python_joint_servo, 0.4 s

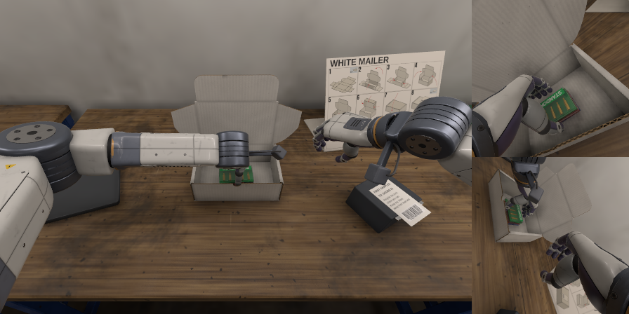R joints 50 64 -42 126 61 -63 3, 526 -226 171, 34 -10 -93, 67 72 17, 36, tips 15 21 124, 21 72 125, 4 72 125, -13 73 122, -27 74 109. L joints 82 19 -97 99 41 -78 89, 575 -6 43, 4 0 -100, -100 -1 -4, 71, tips 15 -3 124, 21 -89 126, 4 -90 125, -13 -90 122, -27 -89 109. Torso joints 614. Base. Head 0 45. Camera 131 0 548, 71 0 -71, 0 -100 0
right.servo_j([0.869, 1.122, -0.726, 2.197, 1.066, -1.100, 0.055])
right.gripper.move(0.036)
right.move_thumb(0.015, 0.021, 0.124)
right.move_index(0.021, 0.072, 0.125)
right.move_middle(0.004, 0.072, 0.125)
right.move_ring(-0.013, 0.073, 0.122)
right.move_little(-0.027, 0.074, 0.109)
left.servo_j([1.427, 0.331, -1.696, 1.723, 0.719, -1.364, 1.552])
left.gripper.move(0.071)
left.move_thumb(0.015, -0.003, 0.124)
left.move_index(0.021, -0.089, 0.126)
left.move_middle(0.004, -0.090, 0.125)
left.move_ring(-0.013, -0.090, 0.122)
left.move_little(-0.027, -0.089, 0.109)
torso.move(0.614)
base.move(0.000, 0.000, 0.000)
head.move(0.000, 0.785)

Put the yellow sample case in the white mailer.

right.servo_j([0.862, 1.123, -0.729, 2.199, 1.060, -1.094, 0.057])
right.gripper.move(0.035)
right.move_thumb(0.015, 0.022, 0.124)
right.move_little(-0.027, 0.075, 0.109)
left.servo_j([1.506, 0.359, -1.627, 1.773, 0.813, -1.454, 1.531])
left.gripper.move(0.070)
left.move_thumb(0.015, -0.004, 0.124)
left.move_ring(-0.012, -0.090, 0.122)
left.move_little(-0.027, -0.091, 0.108)
torso.move(0.616)
